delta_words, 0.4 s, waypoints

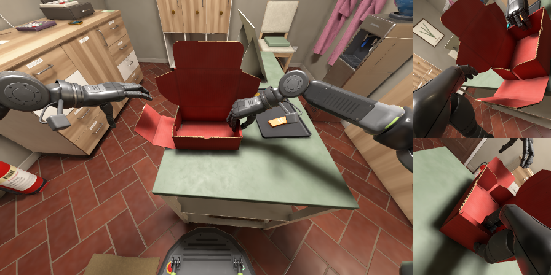R 114 389 354, -11 99 10, -99 -11 3, 5, tips 15 33 124, 23 53 125, 6 53 125, -10 43 56, -22 41 52. L -247 309 351, 16 94 31, -75 32 -58, 96, tips 15 27 114, 21 -120 116, 4 -120 116, -12 -121 113, -29 -117 92. Base. Head 0 41. Camera 441, 0 78 62, 100 0 0

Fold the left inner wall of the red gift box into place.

R right 1 down 5 tipaway 0 close 5t502512497i499494498m500494497r501500500l500501498 L left 47 down 6 away 5 tipaway 2 cw 18 tipleft 3t501500499m500500500r500500500l500500500 B500500500 E499500
